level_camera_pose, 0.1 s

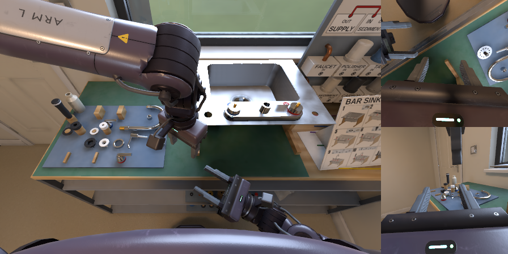R 37 461 160, -86 -20 46, 47 0 88, 57. L -19 401 232, 0 100 0, -80 0 60, 63. Base. Head 0 53. Camera 645, 0 80 60, 100 0 0
R509615290414480546547500588057 L495600308500600500420500560063 B500500500 E500500

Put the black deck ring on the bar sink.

L494601309500600500419500559056
